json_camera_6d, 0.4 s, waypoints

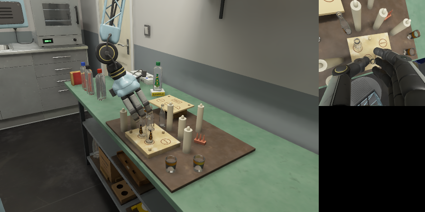R -76 30 938, 44 83 35, 32 22 -92, 11, tips 0 -18 175, 30 13 177, 0 17 178, -30 12 177. Base. Camera 550, 2 -92 -40
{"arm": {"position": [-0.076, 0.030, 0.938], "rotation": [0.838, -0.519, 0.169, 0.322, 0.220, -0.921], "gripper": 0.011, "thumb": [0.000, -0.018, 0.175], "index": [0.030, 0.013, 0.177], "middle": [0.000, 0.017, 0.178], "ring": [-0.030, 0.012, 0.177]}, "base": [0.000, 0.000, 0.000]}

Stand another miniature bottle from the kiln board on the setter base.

{"arm": {"position": [-0.076, 0.030, 0.938], "rotation": [0.838, -0.519, 0.169, 0.322, 0.220, -0.921], "gripper": 0.021, "thumb": [0.000, -0.024, 0.175], "index": [0.030, 0.020, 0.177], "middle": [0.000, 0.023, 0.179], "ring": [-0.030, 0.019, 0.177]}, "base": [0.000, 0.000, 0.000]}
